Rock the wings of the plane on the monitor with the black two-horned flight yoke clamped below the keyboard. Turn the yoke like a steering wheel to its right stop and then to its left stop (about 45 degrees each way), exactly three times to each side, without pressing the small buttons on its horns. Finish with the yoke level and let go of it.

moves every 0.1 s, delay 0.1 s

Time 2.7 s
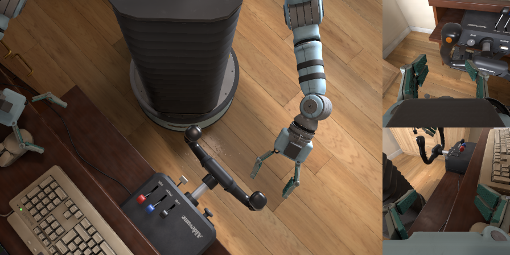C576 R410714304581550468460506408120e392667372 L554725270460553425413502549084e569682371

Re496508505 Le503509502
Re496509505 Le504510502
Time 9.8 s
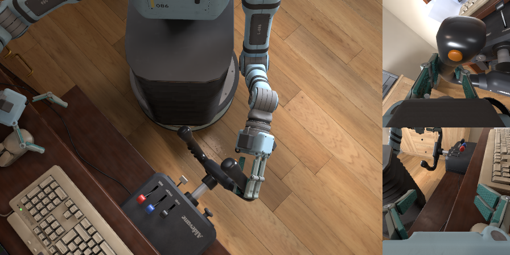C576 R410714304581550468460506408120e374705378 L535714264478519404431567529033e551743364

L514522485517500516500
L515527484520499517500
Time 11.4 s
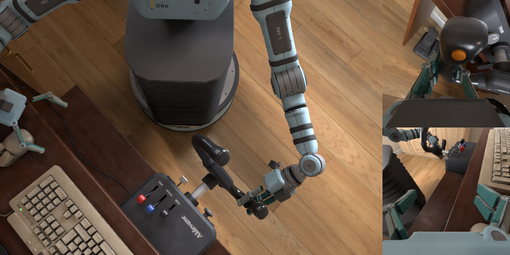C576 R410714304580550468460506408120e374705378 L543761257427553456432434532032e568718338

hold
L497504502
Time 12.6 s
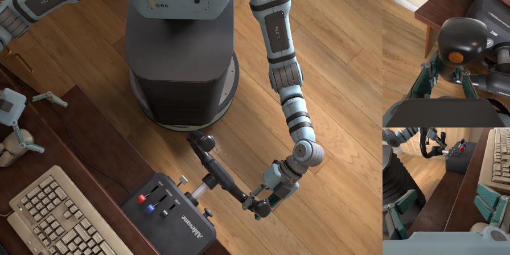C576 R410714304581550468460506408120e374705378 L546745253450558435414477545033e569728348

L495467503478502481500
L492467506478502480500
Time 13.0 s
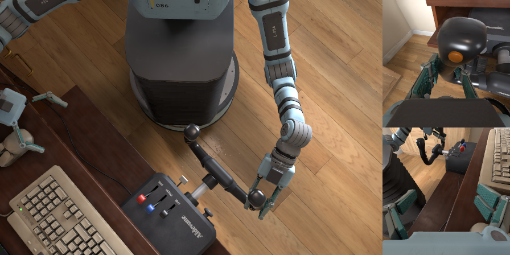C576 R410714304581550468460506408120e374705378 L544730255466547418413518546033e566734353

L485471514479502479500
L482473516478502479500
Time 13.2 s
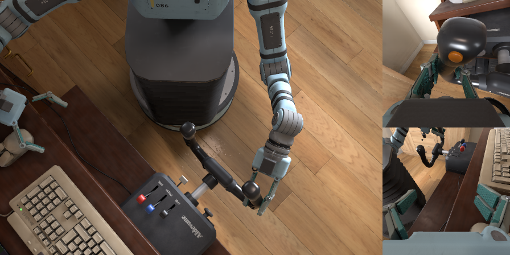C576 R410714304581550468460506408120e374705378 L542724257472539412417537542033e562737356

L481475519478502479500
L482481519481502481500
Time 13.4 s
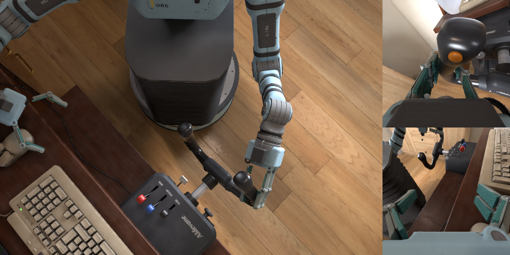C576 R410714304581550468460506408120e374705378 L538718261477528407424555535033e556740360

L483486517484501484500
L488492512489501489500
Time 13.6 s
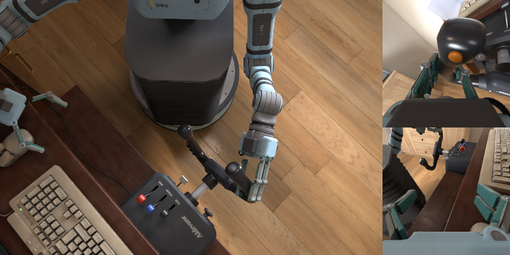C576 R410714304581550468460506408120e374705378 L535714265480519404432568528033e550743364

L493498506495501495500
L496500504
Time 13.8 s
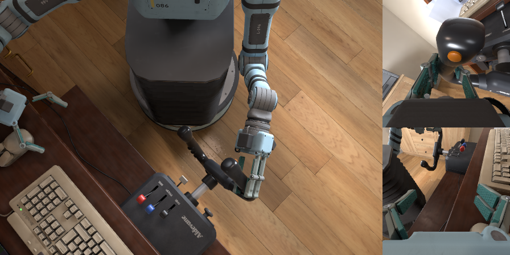C576 R410714303580550468460506408120e374705378 L535713265479517404434570527033e549744365

L498502502500499500500
L504507497506499505500
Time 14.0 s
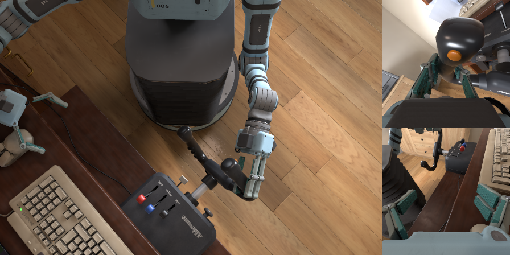C576 R410714304580550468460506408120e374705378 L534713265479517404433570527033e549743365

L510514490512500511500
L515522485517500515500
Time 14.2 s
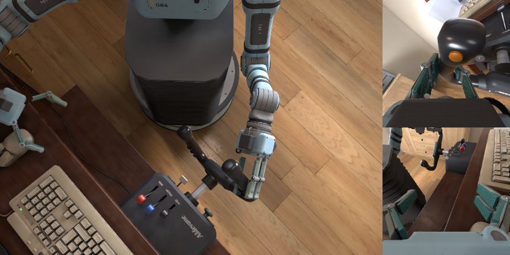C576 R410714304581550468460505408120e374705378 L536716262476523406428561533033e554742362

L515526485520499516500
L514530486521498517500
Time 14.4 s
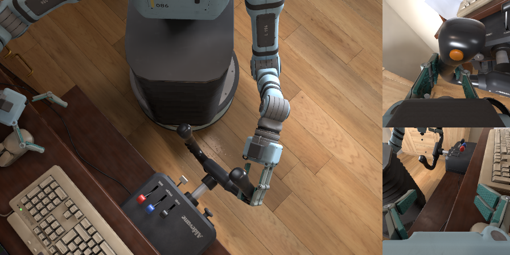C576 R410714304580550468460506408120e374705378 L540720259471533410421545541033e561738358

L512532488521498516500
L510534491522499516500
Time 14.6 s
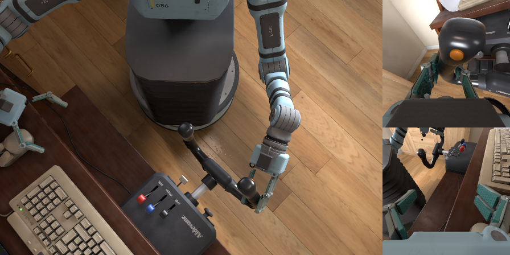C576 R410714304581550468460506408120e374705378 L543727256466542416416525547033e566735355

L507534494521499516500
L505536496521499516500
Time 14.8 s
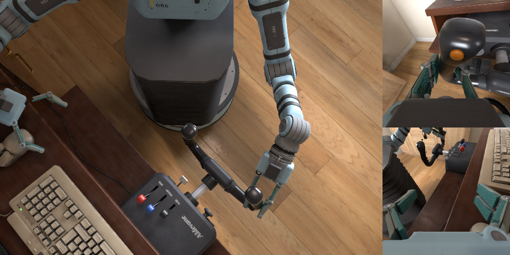C576 R410714304580550468460506408120e374705378 L545734254459549423414506550032e568732352

L502536498521499516500
L500537501521498516500
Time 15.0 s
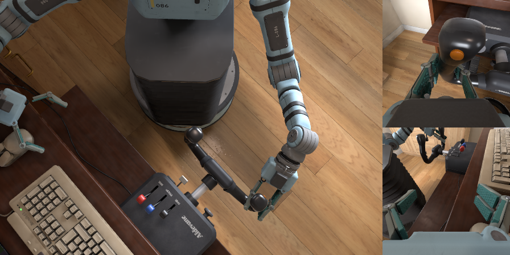C576 R410714304580550468460506408120e374705378 L546741253451553431415486550032e570729349

L497537504522498515500
L495536507522499516500
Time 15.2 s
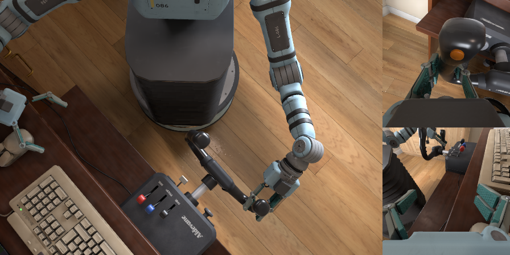C576 R410714304580550468460506408120e374705378 L546748253443556440418466546032e570726346

L492535509521499515500
L490532510520499514500
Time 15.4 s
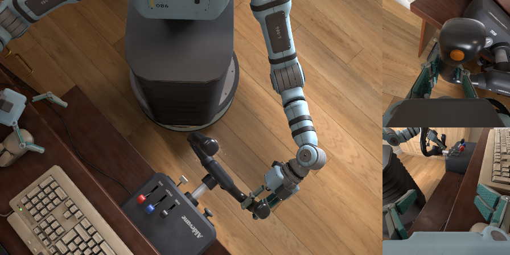C576 R410714304580550468460506408120e374705378 L545755254435555448424449540032e569723343

L490527510518499511500
L492518508512499506500
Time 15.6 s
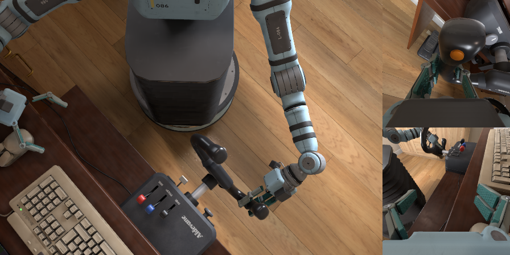C576 R410714304580550468460506408120e374705378 L543761256429554455431436533032e568719339

L494510505507500501500
hold
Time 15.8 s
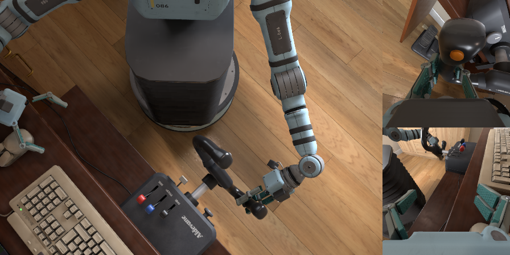C576 R410714304580550468460506408120e374705378 L543762257427554457433433531033e568717338

hold
hold
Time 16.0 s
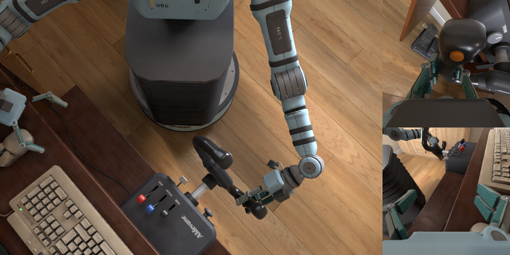C576 R410714304580550468460506408120e374705378 L543762257427554458432433530032e568717337

L500496499496500494500
L503487495490499488500
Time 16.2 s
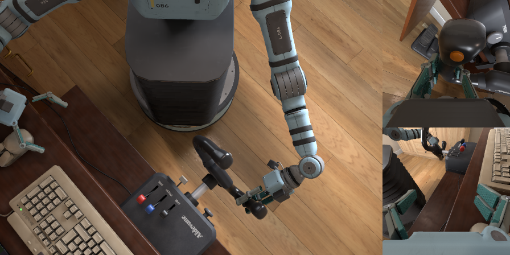C576 R410714304580550468460506408120e374705378 L543761256428555457431435531033e568718338

L505477493484500483500
L504472494480500481500
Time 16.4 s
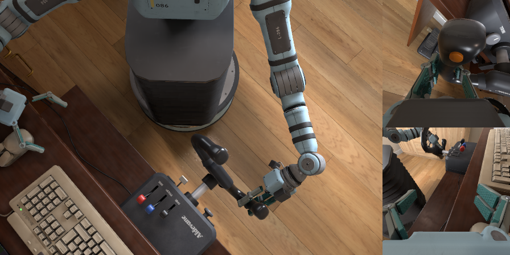C576 R410714304581550468460506408120e374705378 L545756255436558450423448537033e569722342

L503468495478500480500
L500467498477501480500
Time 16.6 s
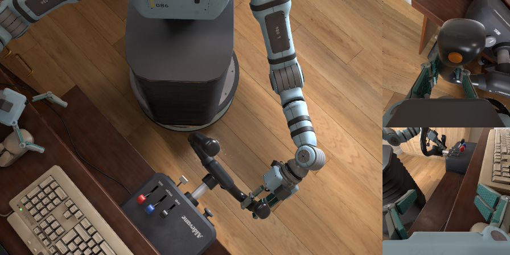C576 R410714304581550468460506408120e374705378 L546749253445559441416466543033e569726346

L497465501477502480500
L495465503478502480500
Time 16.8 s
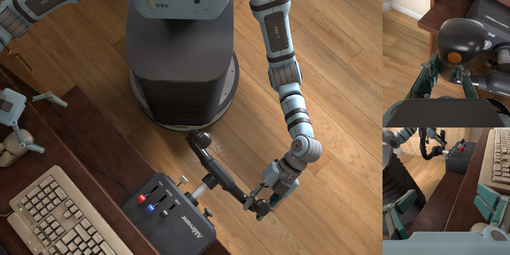C576 R410714304581550468460506408120e374705378 L546741253455556431413487547033e569729349

L492467506478502480500
L490467509478502479500
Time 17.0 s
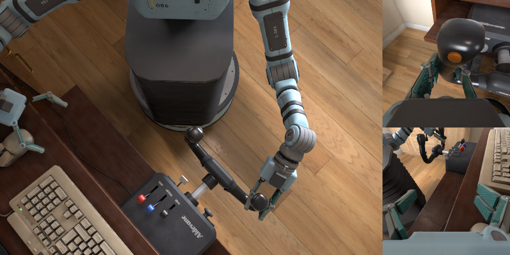C576 R410714304581550468460506408120e374705378 L545734254463551422412507547033e567732352

L487469512478502479500
L484470514478502479500
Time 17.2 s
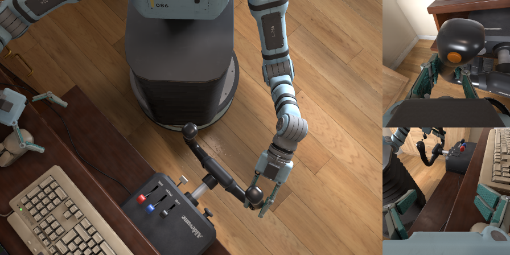C576 R410714304581550468460506408120e374705378 L543726256470543415415529544033e564735355

L482474517478502480500
L481476519478502479500
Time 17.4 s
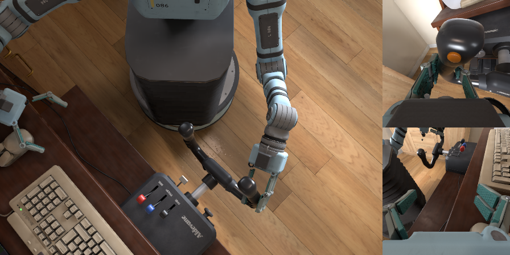C576 R410714304581550468460506408120e374705378 L540720259475533409421547539033e559739358

L481480519480501481500
L483486517484501484500
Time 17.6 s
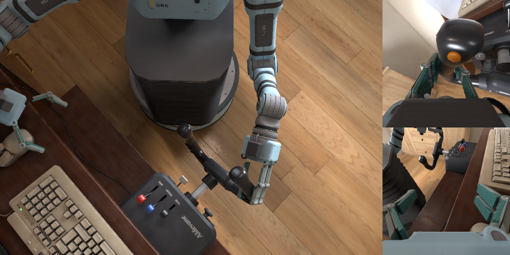C576 R410714304581550468460506408120e374705378 L536715263479522405429563531033e552742363

L487492513489501489500
L493498507494501494500
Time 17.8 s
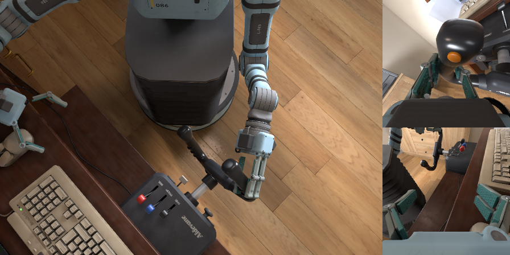C576 R410714304580550468460506408120e374705378 L534713265480516403434571526033e548744366

L496500505498501498500
L498501503500499500500
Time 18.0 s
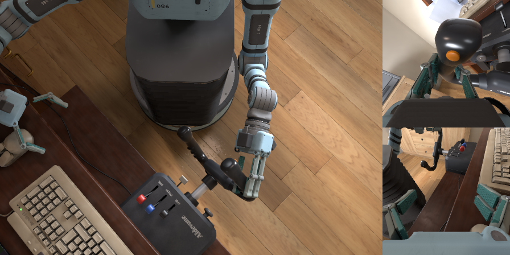C576 R410714303580550468460506408120e374705378 L534713265479516404435571526033e549744366

L503507497506499505500
L510514490512500511500
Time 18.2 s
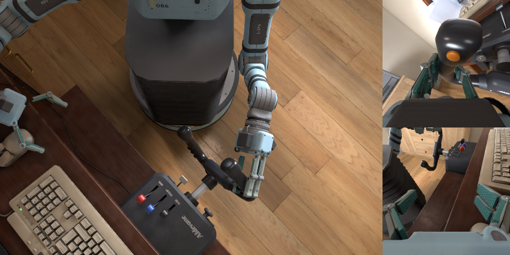C576 R410714304581550468460506408120e374705378 L535714264479518404432568528033e550743365

L515522485518500515500
L515527484521499517500
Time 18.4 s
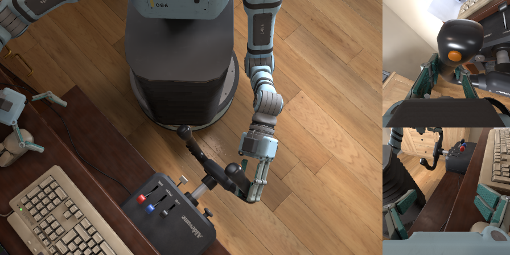C576 R410714304580550468460505408120e374705378 L538718261474527407424554537033e558740360

L513529487521499516500
L512531488521499517500
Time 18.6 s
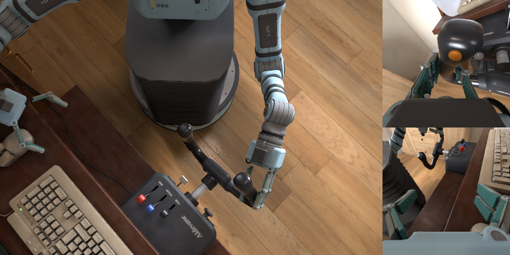C576 R410714304580550468460506408120e374705378 L541723257469537412418537544033e563737357

L510533491521499517500
L507534493521499516500
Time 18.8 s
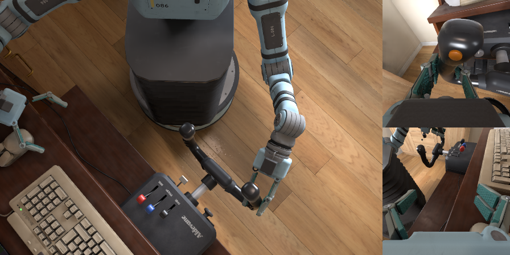C576 R410714304580550468460506408120e374705378 L544730255463545419414517549033e567733354

L505535496521499516500
L503536499521499516500
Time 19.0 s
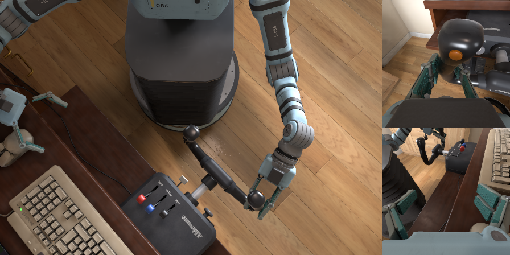C576 R410714304580550468460506408120e374705378 L545737253455551427414497550033e569730351

L500537501521498516500
L497537503522498516500
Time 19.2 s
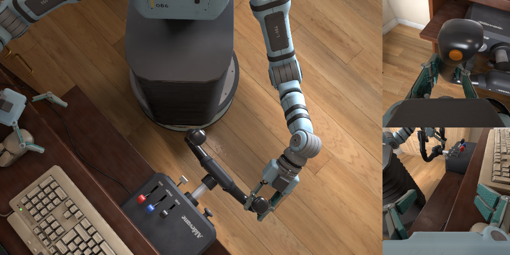C576 R410714304580550468460506408120e374705378 L546744253447555435416477549033e570728348

L494536506522499516500
L492535508522499516500
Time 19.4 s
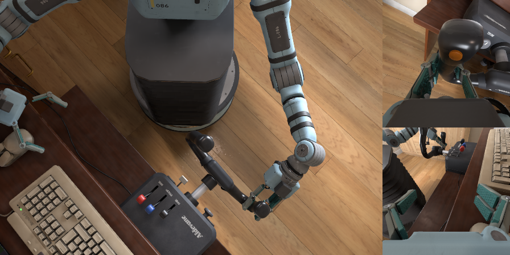C576 R410714304580550468460506408120e374705378 L545752253439556444421458544033e570725345

L491531510520499513500
L491527510518499511500
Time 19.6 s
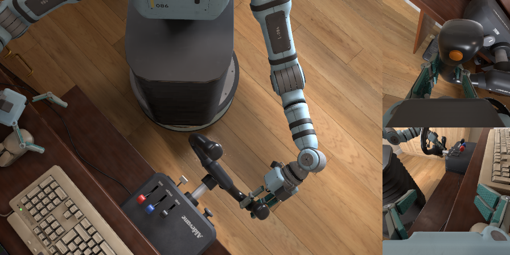C576 R410714304580550468460506408120e374705378 L544758255432555452427443537033e569721341

L492518508512499506500
L494509505506499502500
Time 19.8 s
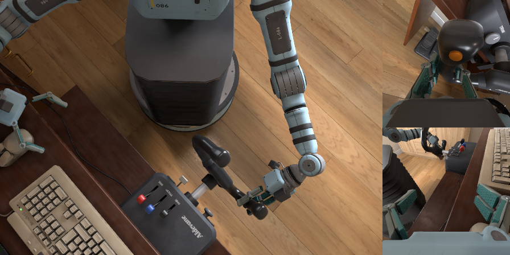C576 R410714304580550468460506408120e374705378 L543762256428554456432434532033e568718339

L497503502502500498500
L498499500499500496500
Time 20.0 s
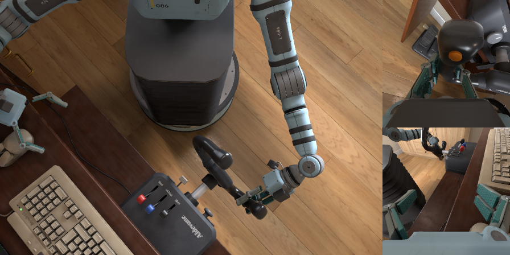C576 R410714304580550468460506408120e374705378 L543762257428554457432434531033e568718338

L501490496493500490500
L504480494486500485500
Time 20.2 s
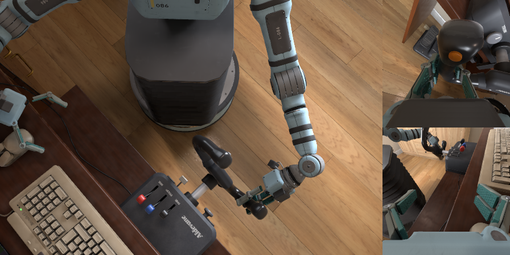C576 R410714304581550468460506408120e374705378 L543760256431556454428440534033e568720340

L505472494481500481500
L503467495477500479500
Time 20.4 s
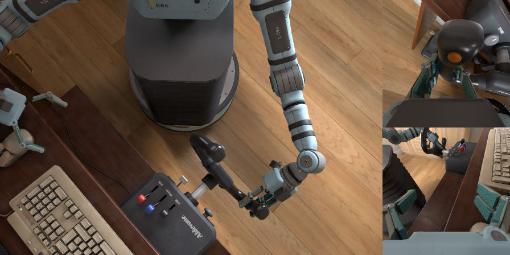C576 R410714304581550468460506408120e374705378 L545753254440559446420455540033e569724344

L500464498476501479500
L498465500477502480500
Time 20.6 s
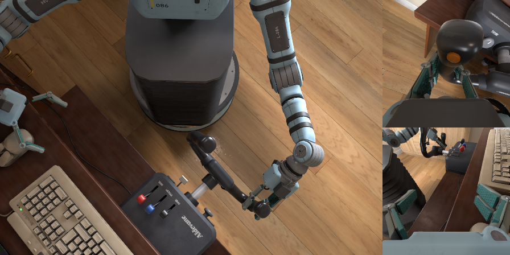C576 R410714304581550468460506408120e374705378 L546746253450558436414476545033e569728348

L496469503480502482500
L495476504484502486500
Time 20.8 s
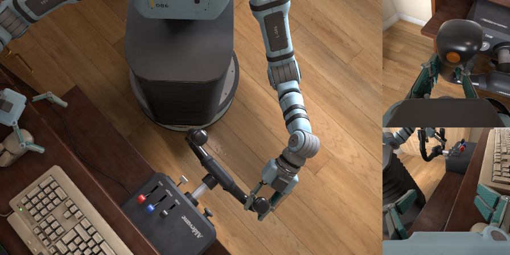C576 R410714304581550468460506408120e374705378 L546738253458554427412495548033e568730350

L495487503491502492500
hold
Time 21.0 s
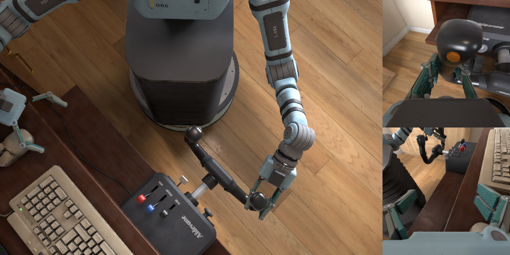C576 R410714304581550468460506408120e374705378 L545735254461551423412505548033e568732352

hold
hold
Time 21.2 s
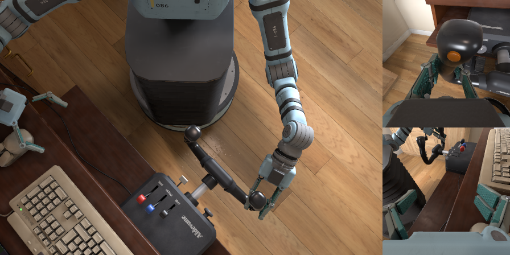C576 R410714304581550468460506408120e374705378 L545735254460551423413504548033e568732352

L498501502500501499540
L498501502500501499540
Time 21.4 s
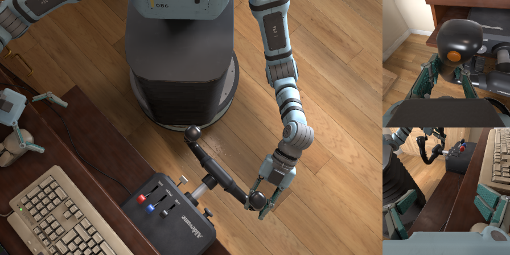C576 R410714304581550468460506408120e374705378 L545735254460551424413504549036e568732352

L499501501500500499540
L500500500500500499535
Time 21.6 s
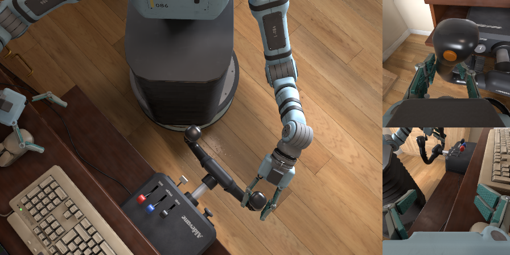C576 R410714304581550468460506408120e374705378 L545735254460551424413505549067e568732352

hold
hold
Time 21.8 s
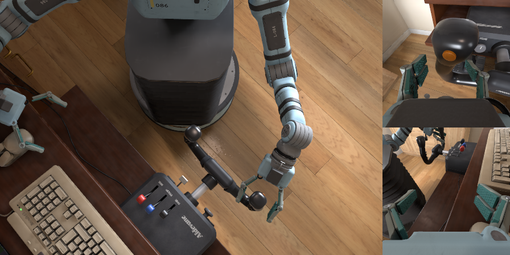C576 R410714304581550468460506408120e374705378 L545735254460551424413505549084e567732352

L501499502
L505493510
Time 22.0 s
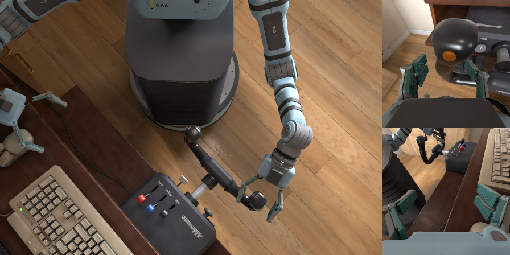C576 R410714304581550468460506408120e374705378 L545735254460551424413506549084e568732352

L511486520500500500536
L516479530
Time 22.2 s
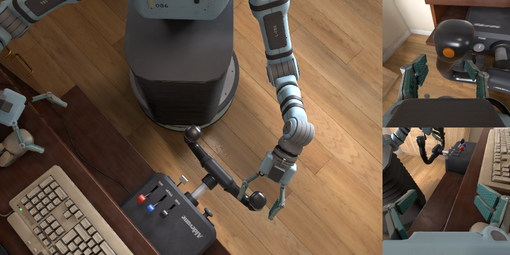C576 R410714304581550468460506408120e374705378 L547732258461551423413506548091e572732355

L519476535
L518477534
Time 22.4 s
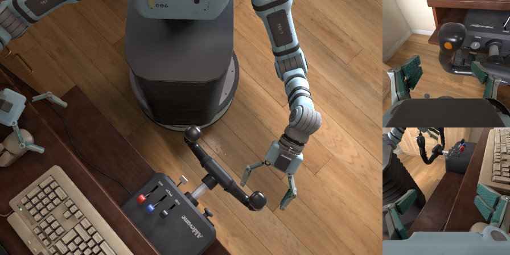C576 R410714304581550468460506408120e374705378 L551727266461551423412506548120e580731360

L514481529
L508489517
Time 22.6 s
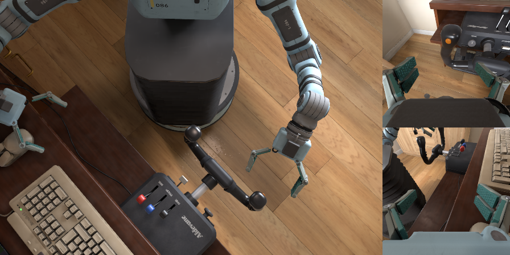C576 R410714304581550468460506408120e374705378 L555722273462551423412506548120e589727365

hold
hold
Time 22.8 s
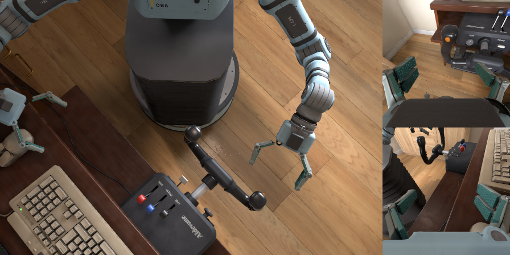C576 R410714304581550468460506408120e374705378 L555722274461551423413506548120e591726366

hold
hold
